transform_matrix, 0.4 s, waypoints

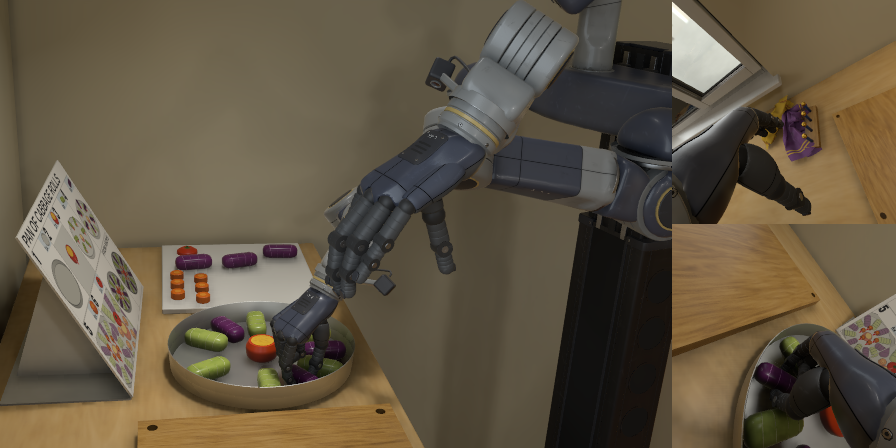R 480 -53 22, 0 0 -100, 96 27 0, 13, tips 15 27 124, 15 65 125, 7 45 63, -10 43 55, -22 42 51. L 580 380 387, 0 0 -100, -100 0 0, 96, tips 15 12 123, 21 -106 124, 4 -106 125, -13 -107 122, -28 -104 102. Base. Camera 946 1009 675, -41 -85 -32, -91 42 5
right matrix: -0.271 0.962 -0.001 0.480 0.962 0.271 0.000 -0.053 0.000 -0.001 -1.000 0.022; gripper: 0.013; thumb: 0.015 0.027 0.124; index: 0.015 0.065 0.125; middle: 0.007 0.045 0.063; ring: -0.010 0.043 0.055; little: -0.022 0.042 0.051
left matrix: 0.000 -1.000 -0.002 0.580 -1.000 0.000 0.001 0.380 -0.001 0.002 -1.000 0.387; gripper: 0.096; thumb: 0.015 0.012 0.123; index: 0.021 -0.106 0.124; middle: 0.004 -0.106 0.125; ring: -0.013 -0.107 0.122; little: -0.028 -0.104 0.102
base: 0.000 0.000 0.000

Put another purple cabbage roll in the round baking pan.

right matrix: -0.272 0.962 -0.001 0.480 0.962 0.272 0.000 -0.053 0.000 0.000 -1.000 0.032; gripper: 0.019; thumb: 0.015 0.023 0.124; index: 0.015 0.070 0.125; ring: -0.011 0.044 0.055; little: -0.021 0.041 0.051
